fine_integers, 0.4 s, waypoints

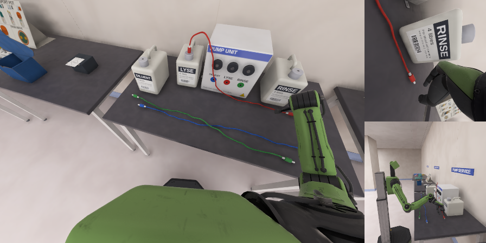R 509 -553 67, -18 -65 -74, 96 -28 2, 14, tips 15 27 124, 15 67 125, 6 44 74, -10 40 66. Base. Head 4 58. Camera 119 4 548, 53 4 -85, 7 -100 0
50900,-55307,6690,20654,15353,-7851,1368,1481,2674,12425,1536,6728,12544,584,4355,7380,-993,4009,6594,0,0,0,705,10105

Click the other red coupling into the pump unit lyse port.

52508,-56350,4525,20216,15723,-7574,1374,1466,2684,12423,1463,6658,12532,571,4375,7394,-996,4006,6573,-1,0,0,705,10105
